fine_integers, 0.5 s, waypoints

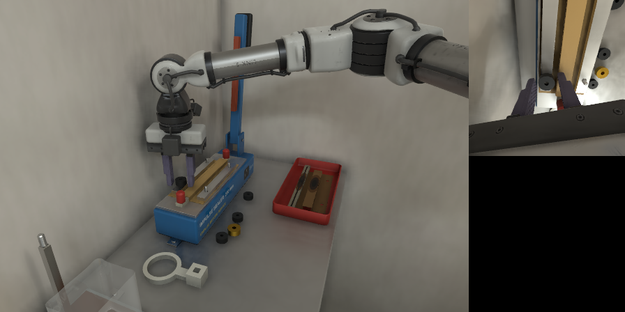R 836 76 96, 0 0 -100, -79 -62 0, 34. Base. Camera 345 405 428, 64 -64 -43, -71 -71 0
83624,7552,9593,28240,-13695,57,3449,0,0,0

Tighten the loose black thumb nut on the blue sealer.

83626,7454,9659,29322,-11190,37,1349,2,1,2
